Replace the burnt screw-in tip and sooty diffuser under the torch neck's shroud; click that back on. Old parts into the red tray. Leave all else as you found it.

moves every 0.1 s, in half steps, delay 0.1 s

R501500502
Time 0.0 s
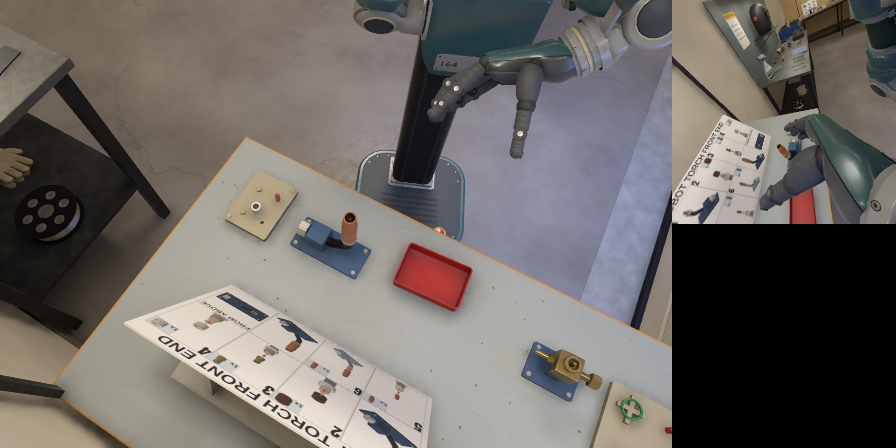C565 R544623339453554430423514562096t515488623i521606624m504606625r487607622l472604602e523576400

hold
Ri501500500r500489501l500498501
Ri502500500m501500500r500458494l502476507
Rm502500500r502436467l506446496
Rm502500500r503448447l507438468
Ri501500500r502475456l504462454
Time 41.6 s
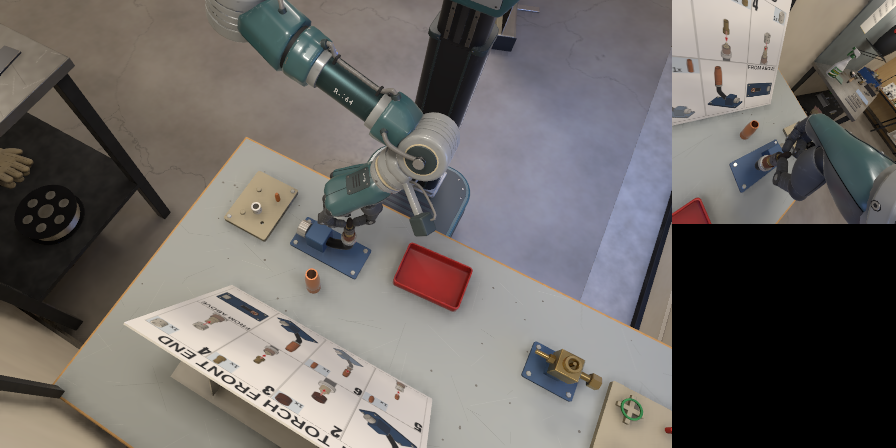C565 R504679330500600500400500492003t517532607i519556608m506544574r490540566l478539559e469607383

R504498502500496500500i500495500
R504498502500494500500t500503499i500498498
R503498500500490500500t501506497i501496496m500500497r500500497l501500497
R503500500500480500500t501506497i501495496e490490507
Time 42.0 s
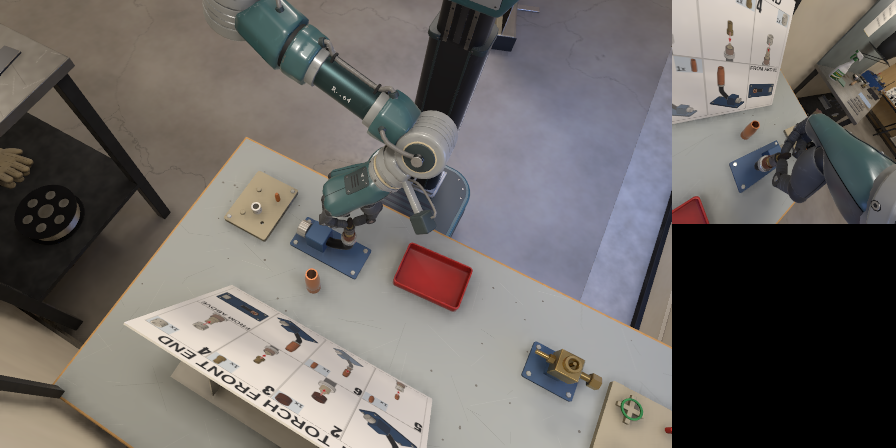C565 R504679330500600500401500487001t518533606i519554608m506544573r490540565l479539559e469607384

R503498500498446501500m500500497
R502498499498412501500t500505498i501493497m500500497r500500497l501500498e455466541
R502498499499394498500m500500497l500500498
R502498499500392500500t500506498i502492496m500500497r500500497l500500498e436478565
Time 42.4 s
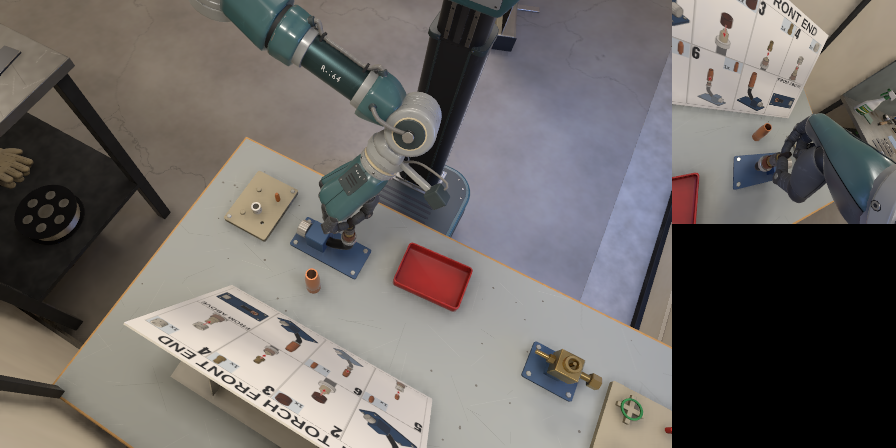C565 R504679330500600500421500438000t518534606i519555608m506544569r491540561l479540555e461602391

R503498498500392500500t500507497i502491495m500500497r500500497l500500498
R504500499500392500500m500500497l500501498e446484568
R504500499499394498500m500500497r500501497l500501498
R506500501500400497500i500492495m500500497l500501498e471478549
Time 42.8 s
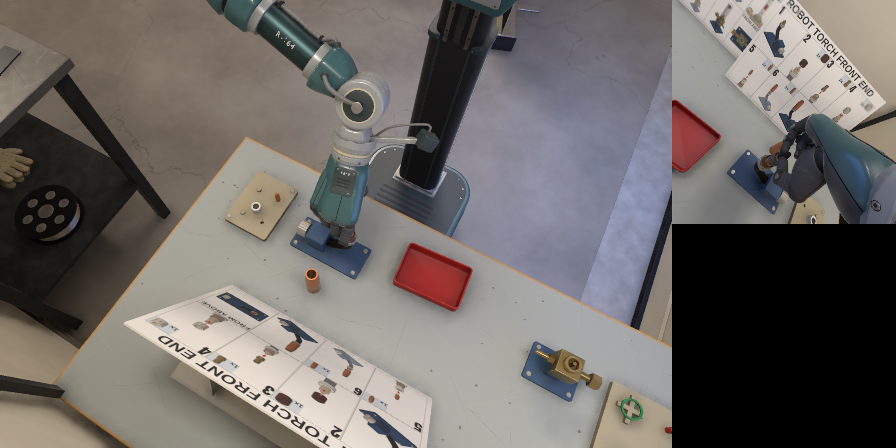C565 R504678329499600501487500401000t518534606i520554608m506544565r491540558l479540553e450598405

R506500501500418497500e489468528
R504502502499438498500m500501498r499501499l500501499e504458509
R502502503500450500500
R502502503502454499500
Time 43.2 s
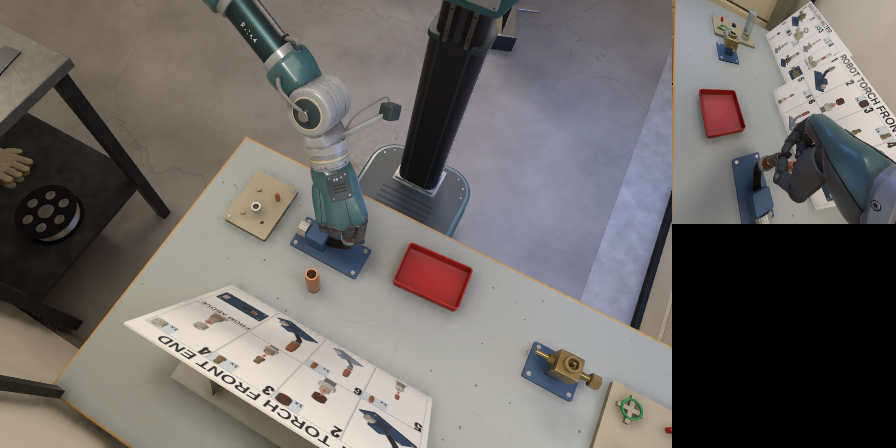C565 R504678329499600500537500407000t518535606i519555608m506545563r490542557l478541551e450590408

R504500502502454499500r500501499e497510500
R504500502500452500500e478558511
R504500502500450500500e470590517
R504500502500448500500e476598515
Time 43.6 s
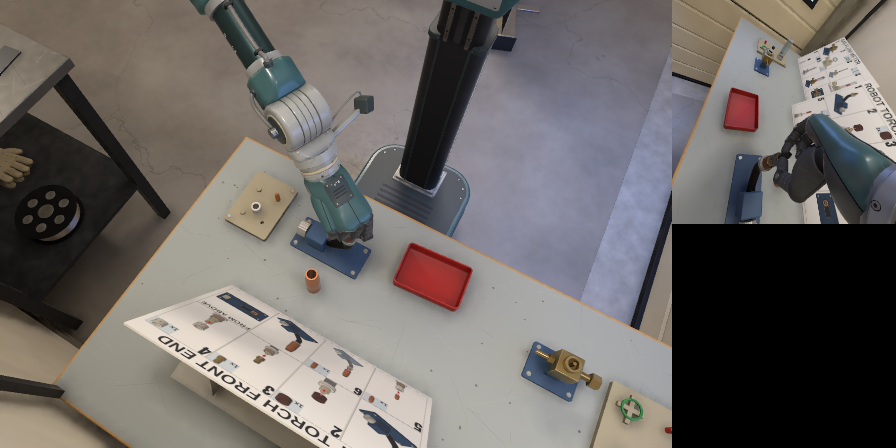C565 R504678329499600500565500424000t518535606i519555608m506545562r490542556l478542551e447598409

R504498502500446500500e488596504
R504498502500430500500e506600488
R502498503500412500500
R502500503499400498500
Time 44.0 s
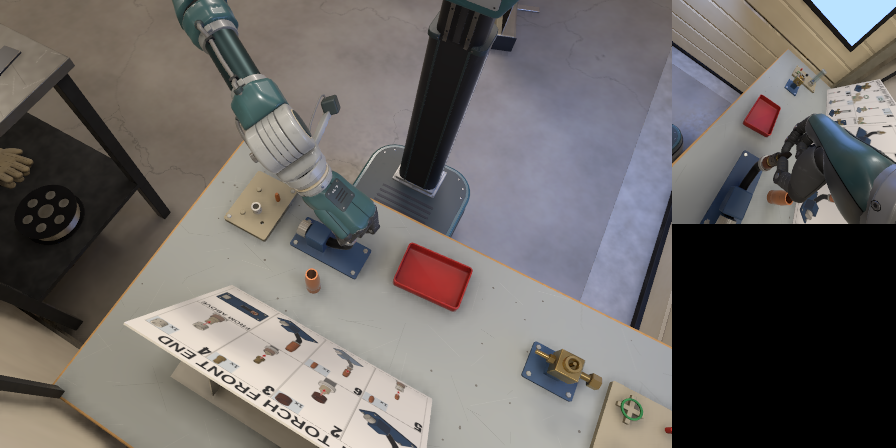C565 R505679329500600500593500464000t518535606i519555609m506545562r490542556l478542551e447617407

R504500502500394500500e557524426
R502500503500390500500
R502500503500390500500e575498420
R502500503500390500500e582486419
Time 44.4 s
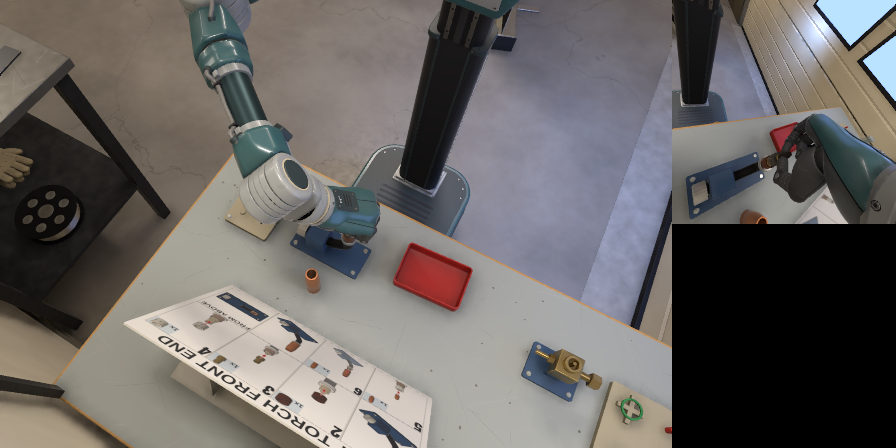C565 R505679330501600500592499540000t518535606i519555609m506545562r490542556l478542551e460620392

R502500503500392503500
R501498502500422503500
R501498502500464503500
hold
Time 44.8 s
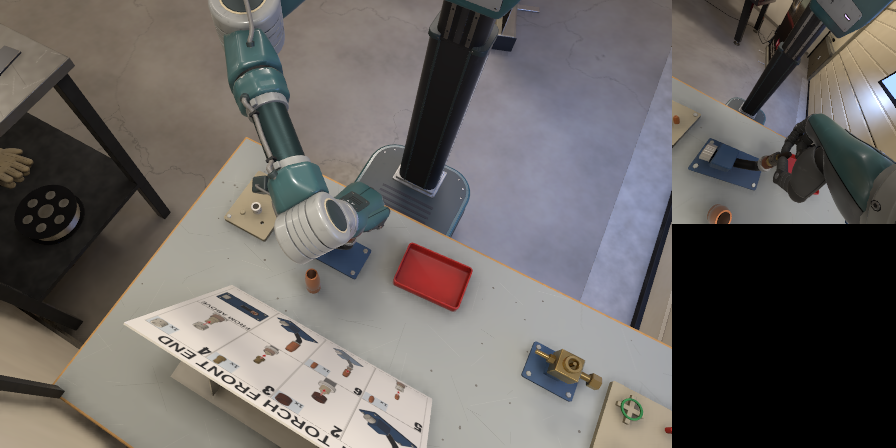C565 R505678330501600500558499582000t518535606i519555609m506545562r490542556l478542551e471618383

hold
R500500500500504500500t500506497r500501500
R501500502500506500500t500502499i501496498
R501500502500510500500t500499500i500501500r500499500
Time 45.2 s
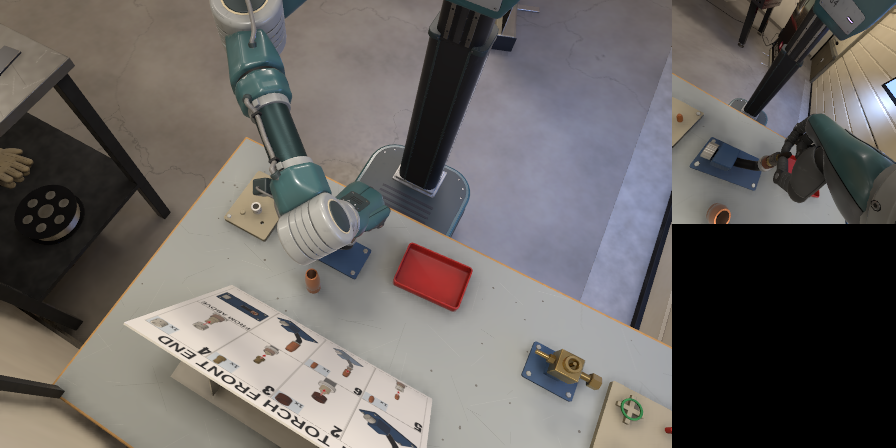C565 R505678330501600500559499581000t518535606i519555609m506545562r490543556l478542551e470618383

R502500499498518501500r500499500
R502500499498550501500t500498500i499502500e468500524
R503500500501586502500t500497500i499502500
R500498500500608500500t500496500i499504500e426502565
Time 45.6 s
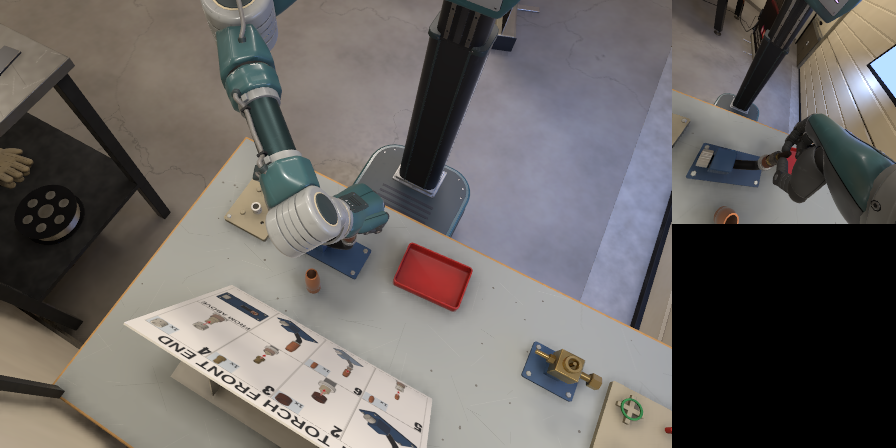C565 R505679329499600500583501556004t518532606i518557609m506545562r490542556l478542551e464618388

R501498502500612500500i499507499m500499505r500500503l500499501
R501496502500612500500t500499500i499505499m500499506r500499504l500498505e430488577
R503498500499610498500t500501500i500503499m500501507r500499507l500499504
R504498499499600498500m500500506l500499503e453472565
